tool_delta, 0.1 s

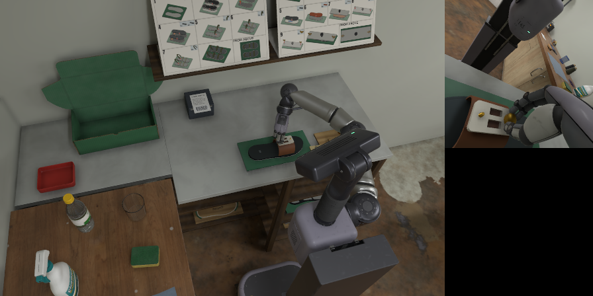R 265 1180 932, 0 100 0, -31 0 -95, 11, tips 12 28 104, 20 52 105, 6 52 105, -8 34 53. Base. Camera 1274, 1 80 60, 100 -2 0

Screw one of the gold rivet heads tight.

R501501500501500550489t501510497i499495499m500495498r500500498 B500500500
